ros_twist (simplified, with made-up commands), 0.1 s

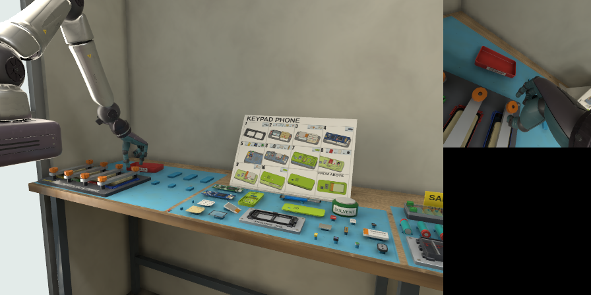R 573 105 871, 0 0 -100, 99 -16 0, 29, tips 15 16 124, 15 77 125, 7 44 74, -10 40 65, -21 39 59. Base. Camera -267 -685 1130, 89 43 -17, 44 -90 2

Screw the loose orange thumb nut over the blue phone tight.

twist: {linear: {x: -0.021, y: -0.020, z: 0.191}, angular: {x: 0.00, y: 0.00, z: 0.00}}
gripper: {position: 0.029}
thumb: {thumb_x: 0.000, thumb_y: 0.000, thumb_z: 0.000}
index: {index_x: 0.000, index_y: 0.000, index_z: 0.000}
middle: {middle_x: 0.000, middle_y: 0.000, middle_z: 0.000}
ring: {ring_x: 0.000, ring_y: 0.000, ring_z: 0.000}
little: {little_x: 0.000, little_y: 0.000, little_z: 0.000}
cmd_vel: {linear: {x: 0.000, y: 0.000}, angular: {z: 0.00}}
